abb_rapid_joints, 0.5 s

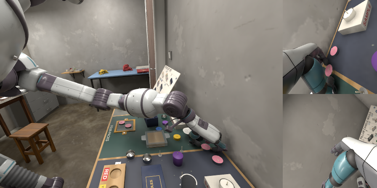R joints 97 57 -31 132 -147 89 -30, 712 -262 559, 85 52 -5, 50 -84 -21, 119, tips 21 -14 152, 30 130 154, 6 130 155. L joints 90 -2 -57 59 27 -62 0, 944 -187 2, 27 22 -94, -71 71 -3, 25, tips 24 -27 133, 25 -90 135, 9 -55 93. Torso joints 419. Camera 609 -574 438, 16 93 -34, 98 -20 -8
T_ROB_R: MoveAbsJ [97.1,56.8,-31.4,132.0,-146.9,88.8,-29.9], vmax, fine, tool0;
T_ROB_R: g_MoveTo 119.0;
T_ROB_R: Set_thumb [21.3,-13.6,151.9];
T_ROB_R: Set_index [29.9,129.6,153.6];
T_ROB_R: Set_middle [5.8,130.2,154.5];
T_ROB_L: MoveAbsJ [90.2,-1.6,-56.9,59.0,27.3,-61.8,0.0], vmax, fine, tool0;
T_ROB_L: g_MoveTo 25.4;
T_ROB_L: Set_thumb [23.8,-26.6,132.8];
T_ROB_L: Set_index [24.7,-90.1,134.8];
T_ROB_L: Set_middle [8.8,-54.6,92.5];
Set_torso [419.5];

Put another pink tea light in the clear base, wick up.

T_ROB_R: Set_thumb [21.2,-13.5,151.9];
T_ROB_L: MoveAbsJ [90.7,-1.5,-56.6,59.6,27.5,-62.8,0.0], vmax, fine, tool0;
T_ROB_L: g_MoveTo 14.6;
T_ROB_L: Set_thumb [23.9,-32.9,133.8];
T_ROB_L: Set_index [26.2,-79.4,135.7];
T_ROB_L: Set_middle [8.8,-54.7,92.2];
